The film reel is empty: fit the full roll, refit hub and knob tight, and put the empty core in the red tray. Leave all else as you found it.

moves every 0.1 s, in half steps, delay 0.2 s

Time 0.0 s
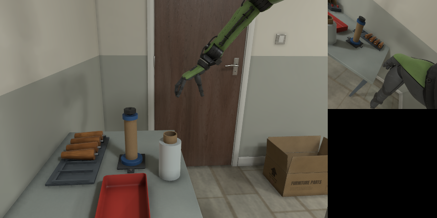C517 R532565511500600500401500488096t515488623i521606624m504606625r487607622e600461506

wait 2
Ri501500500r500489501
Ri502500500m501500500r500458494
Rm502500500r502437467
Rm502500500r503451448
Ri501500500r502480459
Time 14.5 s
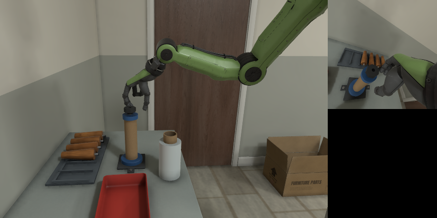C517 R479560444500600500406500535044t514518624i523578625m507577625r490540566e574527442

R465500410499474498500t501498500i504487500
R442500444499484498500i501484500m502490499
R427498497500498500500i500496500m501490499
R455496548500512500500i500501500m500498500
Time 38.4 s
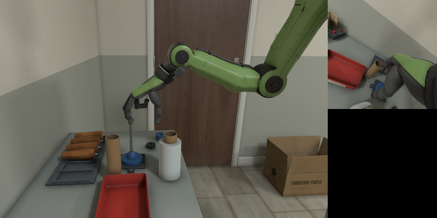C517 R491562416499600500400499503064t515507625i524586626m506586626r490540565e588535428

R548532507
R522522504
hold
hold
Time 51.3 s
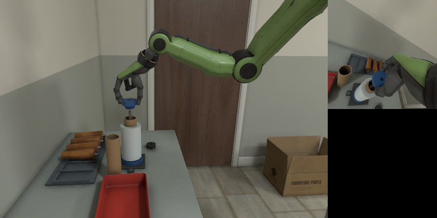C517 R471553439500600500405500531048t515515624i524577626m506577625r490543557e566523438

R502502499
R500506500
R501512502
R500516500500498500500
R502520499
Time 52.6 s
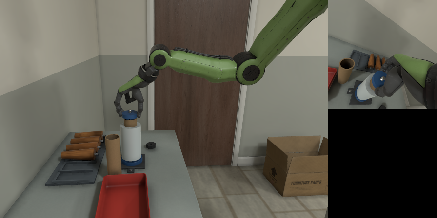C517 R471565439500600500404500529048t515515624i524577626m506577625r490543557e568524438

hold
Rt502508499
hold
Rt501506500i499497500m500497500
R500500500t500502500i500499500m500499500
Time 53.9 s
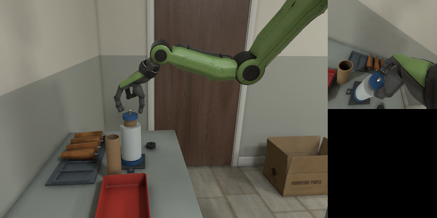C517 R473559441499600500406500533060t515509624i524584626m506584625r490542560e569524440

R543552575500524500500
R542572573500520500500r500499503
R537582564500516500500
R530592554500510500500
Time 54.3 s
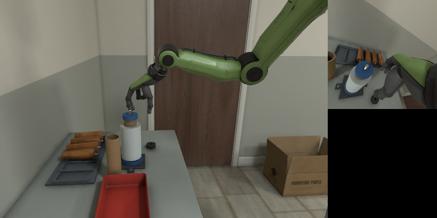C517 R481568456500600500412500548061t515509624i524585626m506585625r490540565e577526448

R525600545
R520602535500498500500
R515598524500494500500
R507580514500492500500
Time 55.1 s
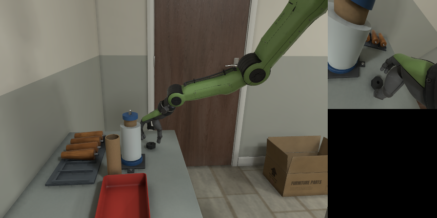C517 R488603467500600500412500548061t515509624i524585626m506585625r490540566e577526448

hold
hold
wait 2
R501510502t500505500i500496500m500495500
R503520501500498500500
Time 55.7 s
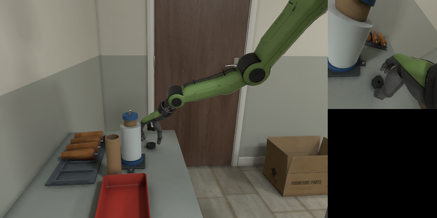C517 R488603467500600500412500548061t515509624i524585626m506585625r490540566e577526448

R502524499t500505500i500496500m500495500
R499522498500496500500t500504500i500495500m500495500
R499516498t500504500i500495500m500495500
R500508500t500504500i500494500m500495500
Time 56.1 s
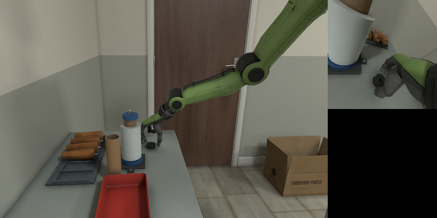C517 R488607468500600500411500547051t515514624i524580626m506579625r490540566e575526447

R500502500t500504500i500494500m500495500
Rt499504500i500493500m500495500
Rt499504500i500493500m500495500
Rt500499500i500496500m500499500
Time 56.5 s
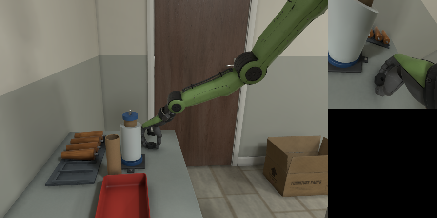C517 R488608468500600500411500546039t516518624i524573626m506573625r490540566e574525446

Rt501505499i499498499m500499499r500500499
Rt501510498i499497498m500497498r500500497
Ri499497499m500497499
Ri500495499m500496499r500500497
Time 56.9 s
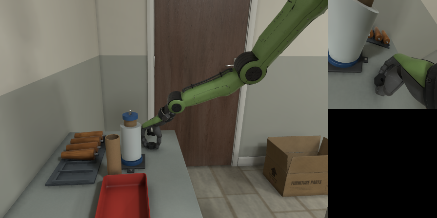C517 R488608467500600500411500546037t515519624i524570626m506571625r490540566e574525446

R500496500t501507499r500500497
R500474500500504500500t501506499i500495499m500496499r500500497
R500450500500506500500i499496499m500497499r500500497
R499424498500508500500t500505500r500501498
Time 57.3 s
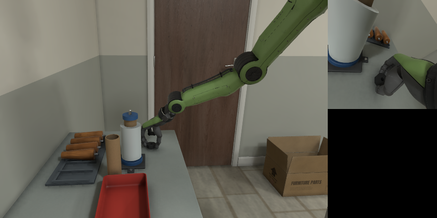C517 R488608467500600500411500546036t515520624i524570625m506571625r490540561e575526447

R497408495500510500500i499497500m500498500
R495400489500512500500
R493398486500510500500t501507499
R488398481500508500500m500497499r500501500
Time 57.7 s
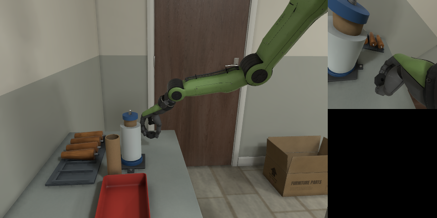C517 R488591467500600500414500552037t515519625i524570626m506571625r490541559e582527451

R485400474i500496499
R480404465
R475408456500494500500t500505499i500497499
R466420443500486500500m500498499
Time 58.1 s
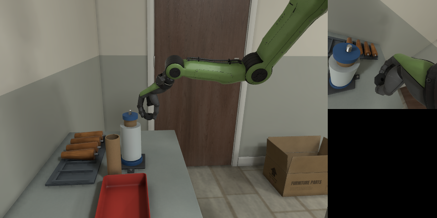C517 R485569463500600500417500556036t515519624i524570626m506571625r490542559e579526452

R461434432499478498500r500500501
R457456425499472498500
R456482424500470500500m500498500r500499501
R465506440500476500500
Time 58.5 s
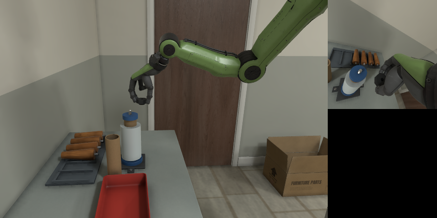C517 R478553450500600500411500546036t515519624i524570625m506571625r490542559e570524445

R478520462500484500500
R490516480
hold
hold
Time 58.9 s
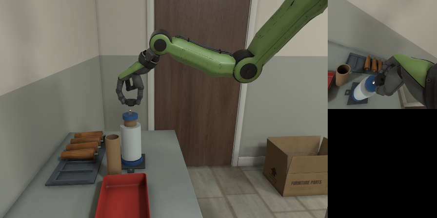C517 R472555439501600500405501531036t515519624i524570625m506571625r490541560e566523438

hold
R499504498500500500500
R497508499
R498512501501498502500
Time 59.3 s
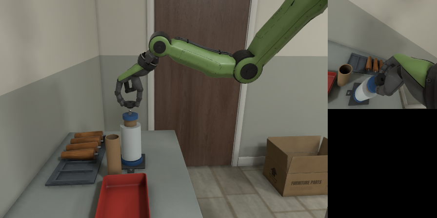C517 R471555439500600500405500531036t515519624i524570625m506571625r490541560e566523438

R500514500
R502516499
R502514499
R500512500
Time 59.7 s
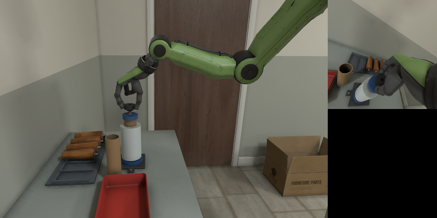C517 R471558439500600500405500530036t515519624i524570625m506571625r490541560e567524438

R499510498500500500500t502505500
hold
hold
hold
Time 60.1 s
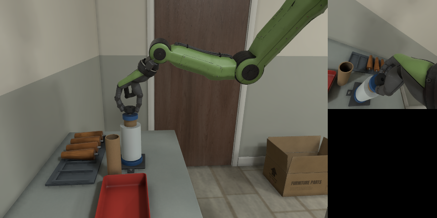C517 R471560439499600500405499530036t516519624i524570625m506571625r490541560e567524438

R534502523500510500500t500503500i500499500m500499500
R554500544500518500500t499500500i500501500m500500501
R509502549501516497500t499497500i499497499m500500499
R448502534t500495500i499494499m500503500
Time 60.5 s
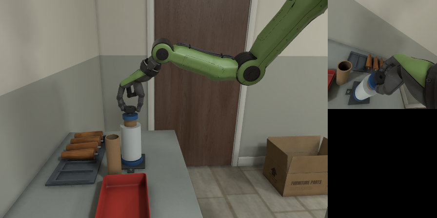C517 R475559443499600500407499536039t516521625i525579626m506571626r490541560e572526442

R432496490500492500500t500495500i500504500m500506500r500500501
R453502448502480499500t500497500i500505500m500505500r500499503
R472500427500476500500r500499504
R482496421499478503500t513507501
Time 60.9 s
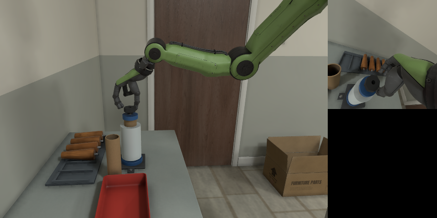C517 R467560443501600500405501532052t503510623i524576625m506576626r490541561e563520439

R523496434499484503500t517516502
R566502462500492500500t509514500
R572504513500506500500t501503500r500500501
R549498556500520500500t497499500i499500500
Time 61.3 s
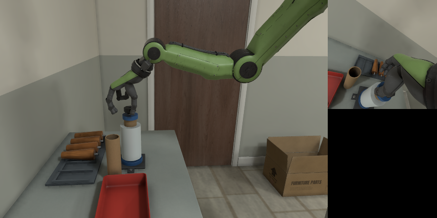C517 R471560430500600500402500520045t519518625i524577625m507577625r490540564e568525433

R531500574500526500500r500500501
R521504581501528497500t498498500m497485498
R486504573501520497500i497490500m497482497
R441500548i497487500m499493499
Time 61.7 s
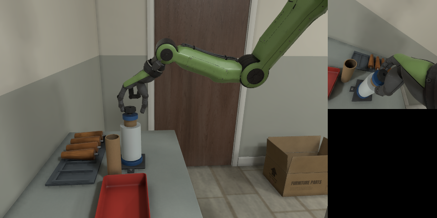C517 R476560442500600500406500535052t516517625i526587625m507581626r490540565e573526441

R432494494500494500500i500496500m500501500
R452500446500482500500i500501500r500500501
R471502425500476500500
R484498421499476503500t513506501
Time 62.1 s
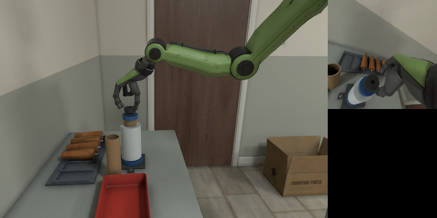C517 R467560444501600500406501533050t503511623i523576625m506576625r490540566e563520439

R522498433499482503500t517516502
R566502462t510515500
R572504513500506500500t501503500
R550498558500520500500t498499500
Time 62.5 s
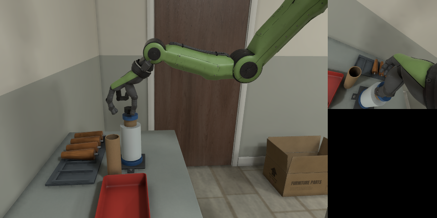C517 R471560430500600500402500520044t518518624i523577625m507577625r490540566e568525433

R530498577500526500500t496497500m499499500
R521504584501528497500t498498500m495486498
R485504575501522497500i497490500m497482498
R441500548i498488499m499493499
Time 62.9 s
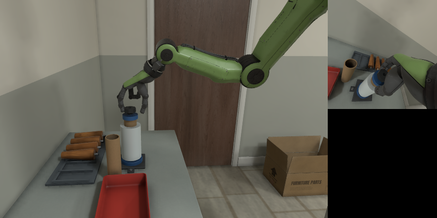C517 R476560442499600500406499535052t515517624i525587626m507581626r490540566e573526441

R434494493500494500500i500496499m500500501
R453502443500480500500i500501500m500503500
R471502425500474500500
R481498420499476503500
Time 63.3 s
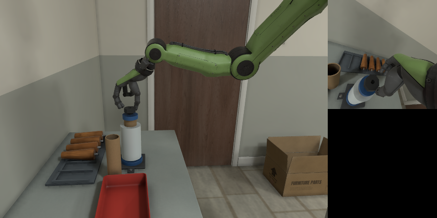C517 R467560444501600500405501533049t503512623i524576625m506576625r490540566e563520439

R521498435499484503500t517516502
R565502460500492500500t510515500
R571504511500506500500t502504500
R549498556498520501500t498499500
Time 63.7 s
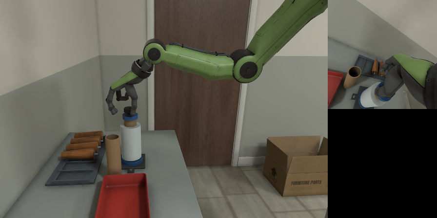C517 R471561430500600500402500520044t517518624i523577625m506577625r490540566e568525433

R532500576500528500500t497497500
R522504583501528497500m497486499
R484504574501520497500i497490500m498482498
R441500546i497487499m500493499
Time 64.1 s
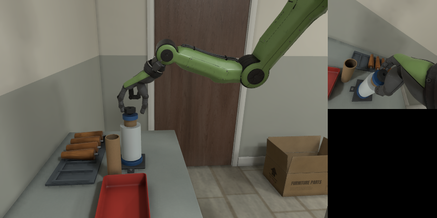C517 R476560442499600500406499535052t516517624i526587626m506581626r490540566e573526441

R432496494500492500500i499496500m500501500
R452502446502480499500i500501500
R471500425500476500500
R483498419498478501500
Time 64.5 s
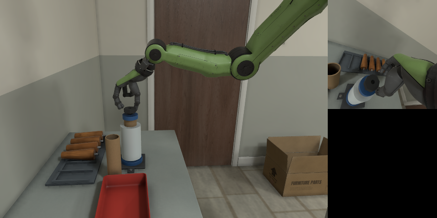C517 R467561444501600501405500532049t503512623i523576625m506577625r490540566e563520439

R522498433499484503500t517515502
R565502460t511515500
R571504511500506500500t502504500
R547498552500518500500t498499500
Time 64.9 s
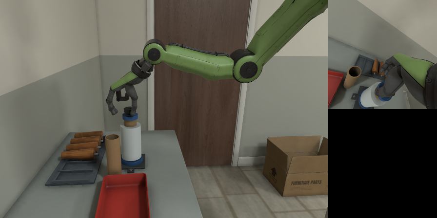C517 R471561430500600500402500520045t517518624i523577625m506577625r490540566e568525433

R521498545500516500500
R514504527t498498500m497487498
Ri499496500m497482498
R516502510i499494500m498481497
